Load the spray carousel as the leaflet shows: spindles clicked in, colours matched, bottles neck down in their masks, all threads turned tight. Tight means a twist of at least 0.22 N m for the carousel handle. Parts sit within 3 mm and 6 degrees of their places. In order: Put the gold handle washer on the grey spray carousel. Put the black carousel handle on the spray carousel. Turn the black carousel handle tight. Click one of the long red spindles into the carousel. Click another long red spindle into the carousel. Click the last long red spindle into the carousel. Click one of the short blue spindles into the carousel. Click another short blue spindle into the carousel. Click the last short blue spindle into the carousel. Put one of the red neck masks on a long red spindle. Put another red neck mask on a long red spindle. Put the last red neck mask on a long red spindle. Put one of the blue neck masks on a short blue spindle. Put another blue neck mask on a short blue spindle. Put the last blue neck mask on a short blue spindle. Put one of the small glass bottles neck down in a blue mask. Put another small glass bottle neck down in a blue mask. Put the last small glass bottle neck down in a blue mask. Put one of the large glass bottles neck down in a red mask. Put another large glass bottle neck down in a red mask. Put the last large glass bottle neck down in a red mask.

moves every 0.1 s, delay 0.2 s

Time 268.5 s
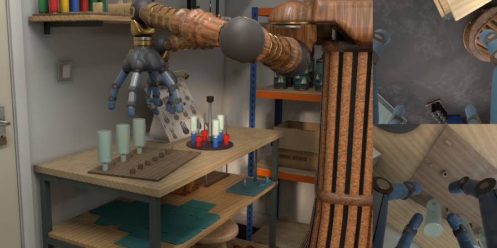C510 R467581788501600501450501413073t500454679i546500679m500547678r453500679e546507852 L467554627500600500527500596195t500610679i610500679m500390679r390500679e533502548

R465499493499500502500
R476499496
R486499499
R495499501
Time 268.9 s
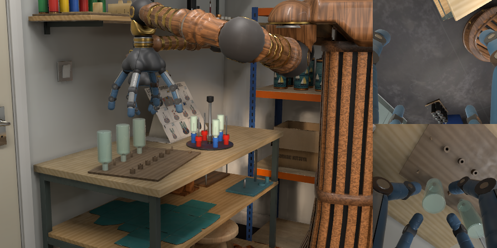C510 R449581784501600500450500413073t500454679i546500679m500547678r453500679e535508842 L467554626500600500527500596195t500610679i610500679m500390679r390500679e533502548

R500499501
hold
hold
R501502501t500499500i501500500
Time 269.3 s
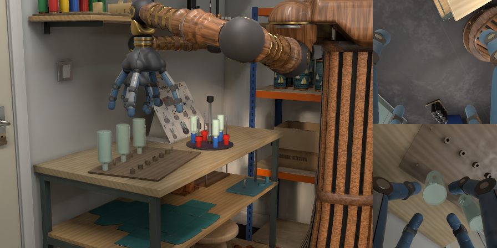C510 R446581784500600500450500413073t500454679i546500679m500547678r453500679e534509841 L467554627500600500527500596195t500610679i610500679m500390679r390500679e533502548

R501505501
R502510501e499504499
R502514501
R502517501
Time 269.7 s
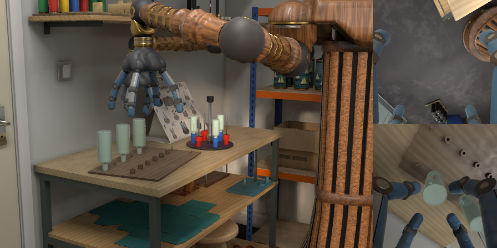C510 R446583784500600500450500413074t500453679i547500679m500547678r453500679e534509841 L467554627500600500527500596195t500610679i610500679m500390679r390500679e533502548

R501519501
R501518500
R501514501
R502508501
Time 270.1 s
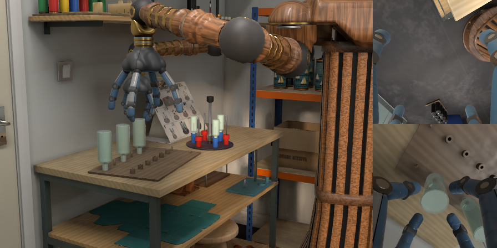C510 R446591784500600500450500413074t500453679i547500679m500547678r453500679e534514841 L467554627500600500527500596195t500610679i610500679m500390679r390500679e533502548

R502504501
hold
hold
hold
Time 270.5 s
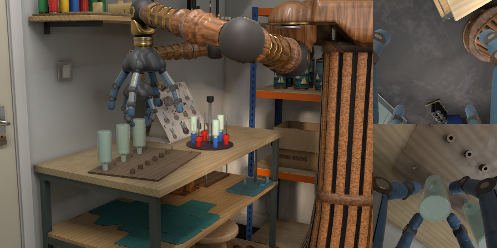C510 R446594784500600500450500413074t500453679i547500679m500547678r453500679e534516841 L467554627500600500527500596195t500610679i610500679m500390679r390500679e533502548

Rt500505500i495500500m500495500r506500500
R502500500t500510500i489500500m500490500r511500500
R502501500t500511500i488500500m500489500r512500500
R501501501t500511500i488500500m500489500r512500500e497498497
Rt500501500i498500499m500498500r503500499
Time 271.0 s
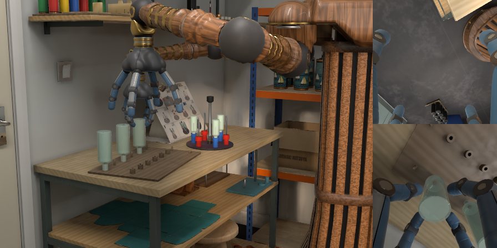C510 R446595784500600500450500413057t500462679i539500679m500539679r462500679e534516841 L467554627500600500527500596195t500610679i610500679m500390679r390500679e533502548

Rt500503498i494500497m500494497r507500496
Rt500507496i488500494m500489495r512500494
Rt500509496i486500494m500487494r514500494
hold
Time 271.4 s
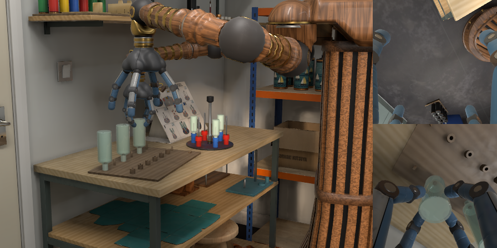C510 R446595784500600500450500413051t500465678i536500678m500535678r465500678e534515841 L467554627500600500527500596195t500610679i610500679m500390679r390500679e533502548

R502494500
R502489500
R502482501
R504476502
R511472506501500500500
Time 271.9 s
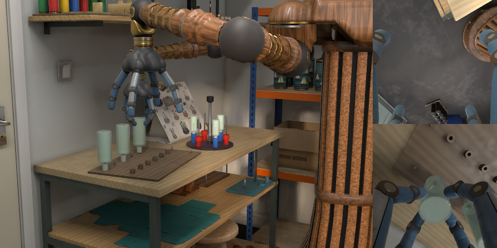C510 R446592784500600500450500413050t500465678i535500678m500535678r466500678e534513842 L467554627500600500527500596195t500610679i610500679m500390679r390500679e533502548

R518472510501500501500e513483511
R529475516502500502500e520482517
R538479521503501502500e529485523
R543482524502501502500e534487525
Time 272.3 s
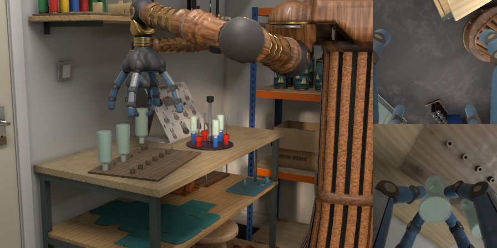C510 R451581787498600501450500414050t500465678i535500678m500535678r466500678e541506847 L467554627500600500527500596195t500610679i610500679m500390679r390500679e533502548

R545483526502500501500e539488526
R544483528502500501500e542487525
R543482530501500501500e544489523
R541480532e545491521
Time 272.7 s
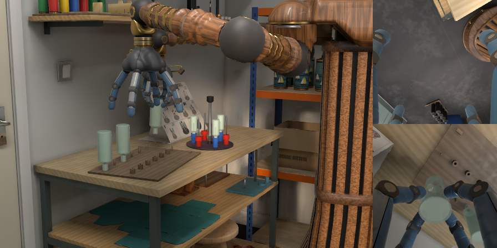C510 R470573798494600506449502414050t500465678i535500678m500535678r466500678e559500859 L467554627500600500527500596195t500610679i610500679m500390679r390500679e533502548

R539480534500500500500e545492518
R536478536e544492515
R534477537e544493513
R533478538e543493510
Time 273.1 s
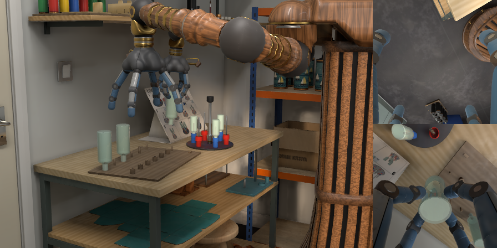C510 R487565812492599507449502414050t500465678i535500678m500535678r466500678e580495868 L467554627500600500527500596195t500610679i610500679m500390679r390500679e533502548

R533480538499500499500e543495508
R533484538499500499500e542497506
R533489539498500498500e540502505
R532496541498500497500e537506504
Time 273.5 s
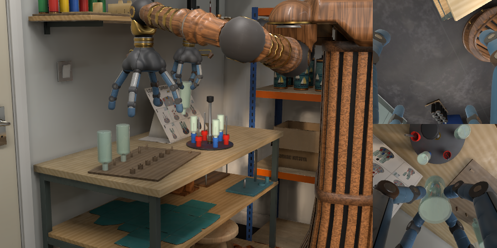C510 R501556828493600505449501414050t500465678i535500678m500535678r466500678e601493873 L467554627500600500527500596195t500610679i610500679m500390679r390500679e533502548

R531502542498500496500e534508503
R528505538498500496500e529510502
R524505531498500496500e521508501
R517504521m499489496r513499495e513504500
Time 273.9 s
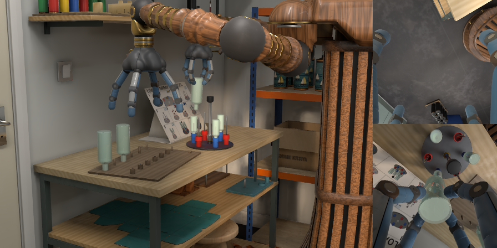C510 R514555846497600502449500414050t500465678i535500678m500535678r466500678e618497874 L467553627500600500527500596195t500610679i610500679m500390679r390500679e533502548

R510503512500500498500e507501500
R505501504
hold
hold
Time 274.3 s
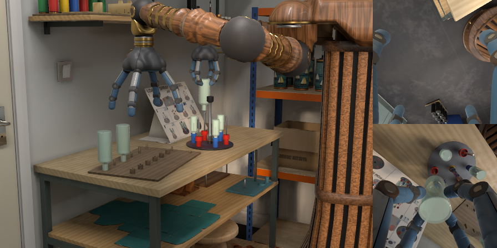C510 R521558855500600500450500414050t500465678i535500678m500535678r466499678e623499874 L467553627500600500527500596195t500610679i610500679m500390679r390500679e533502548

hold
hold
hold
hold
R500499499
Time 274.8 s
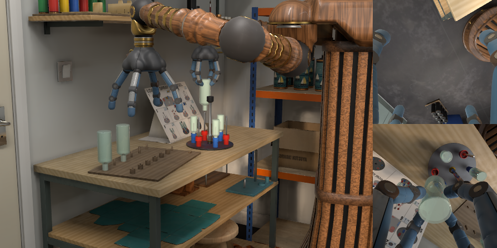C510 R521558855500600500450500414050t500465678i535500678m500535678r466499678e623498874 L467553627500600500527500596195t500610679i610500679m500390679r390500679e533502548

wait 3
R501499499
R501501499
R501504499
R501506500
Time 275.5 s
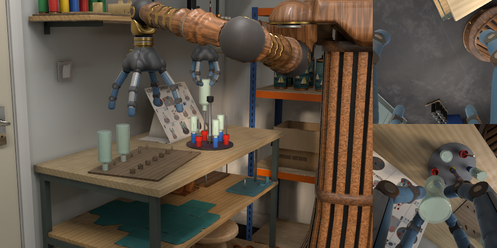C510 R520558854500600500450500414050t500465678i535500678m500535678r466499678e622499874 L467553627500600500527500596195t500610679i610500679m500390679r390500679e533502548

R501510500
R502516499
R502522499
R501527500500500501500e501515502
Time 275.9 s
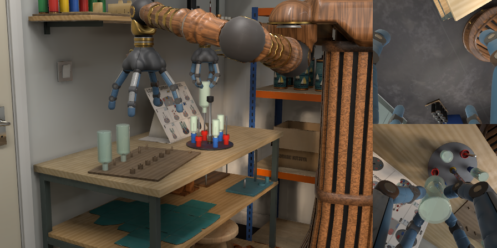C510 R520562854500600500450500414050t500465678i535500678m500535678r466499678e622502875 L467553627500600500527500596195t500610679i610500679m500390679r390500679e533502548

R501530499e501516502
R502531499e498516501
R501529500e497516501
R501524500e498515501
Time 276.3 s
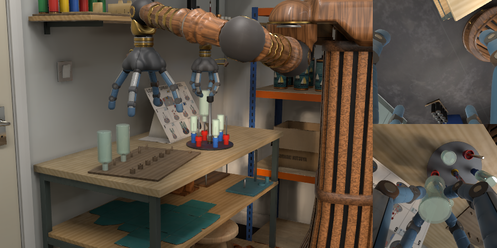C510 R520575854500600500450500414050t500465678i535500678m500535678r466499678e623509875 L467553627500600500527500596195t500610679i610500679m500390679r390500679e533502548

R501517499e499511501
R502513499e498508500
R501507499
R501503499
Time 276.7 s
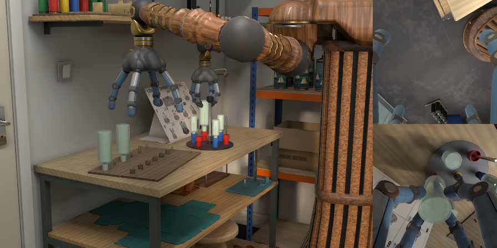C510 R520585854500600500450500414050t500465678i535500678m500535678r466499678e623514876 L467553627500600500527500596195t500610679i610500679m500390679r390500679e533502548

hold
R501500499
hold
hold
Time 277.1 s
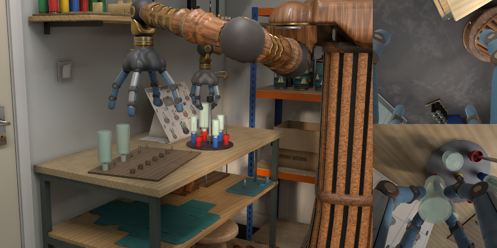C510 R520587854500600500450500414050t500465678i535500678m500535678r466499678e623515876 L467553627500600500527500596195t500610679i610500679m500390679r390500679e533502548

R501499500t500506497i491499496m500492496r510499496
R501498500t500502499i497500499m500497499r503500499
Rt500499500i501500500m500501500r499500500
R501497500t500499500i501500500m500501500r499500500
R501494499t500498500i502500500m500502500r498500500
R501489499t500498500i502500500m500502500r498500500
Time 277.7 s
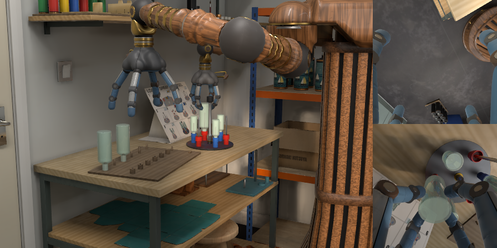C510 R520587854500600500450500414053t500463678i537500678m500536678r464499679e623515876 L467553627500600500527500596195t500610679i610500679m500390679r390500679e533502548

R501482499t500494500i506500500m500506500r493500500
R501474499t500490500i510500500m500511500r489500500
R500467498i509500500e495479499
R498463495t500495501m500507501
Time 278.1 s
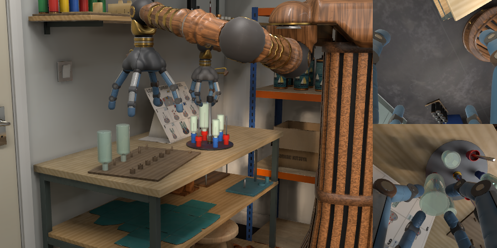C510 R520580854499600500450500414065t500457678i542500678m500542678r458499679e623511875 L467553627500600500527500596195t500610679i610500679m500390679r390500679e533502548

R492467487t500498501i503500501r497501500
R486475478500501501500
R479484468500502501500e469488499
R474493461500503502500e463489498
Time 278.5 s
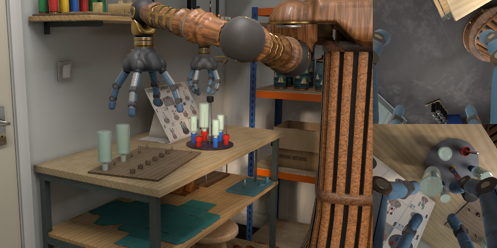C510 R517566849499600500449500414077t500451679i549500679m500549679r452500679e618503875 L467554627500600500527500596195t500610679i610500679m500390679r390500679e533502548

R471498457
R470501456500502502500
R469504457500502502500e451499493
R468507458500502501500e450499491
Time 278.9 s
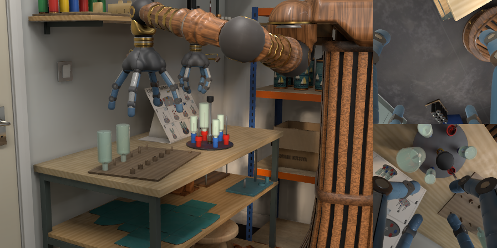C510 R504564831497600501446499416077t500451679i549500679m500549679r451500679e601500874 L467554627500600500527500596195t500610679i610500679m500390679r390500679e533502548

R467508459500502501500e450501489
R467509460499502501500e451504487
R467510460499502501500e450507484
R467510460500502501500e450506481
